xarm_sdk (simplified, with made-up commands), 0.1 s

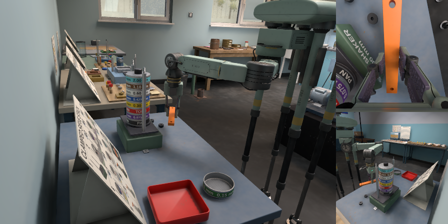R 691 -70 116, 0 0 -100, -91 42 0, 28. Base. Camera 1114 874 525, -36 -86 -37, -93 37 5
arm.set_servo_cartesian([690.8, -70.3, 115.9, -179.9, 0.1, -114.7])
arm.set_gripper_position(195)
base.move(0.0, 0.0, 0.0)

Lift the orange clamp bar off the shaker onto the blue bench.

arm.set_servo_cartesian([680.4, -69.6, 66.8, -179.8, 0.1, -118.7])
arm.set_gripper_position(155)
